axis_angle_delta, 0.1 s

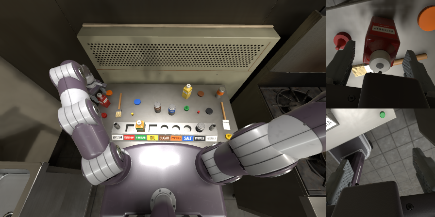R 165 -458 1073, 0 0 -100, -26 -97 0, 94. L 515 433 974, -1 -1 -100, 92 -39 -1, 75. Base. Head 0 60. Camera 9 0 1689, 50 0 -87, 0 -100 0

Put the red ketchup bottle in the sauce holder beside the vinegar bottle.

left position: 0.1 0.2 -2.5; rotation: 0.45 -0.89 -0.03 0.2
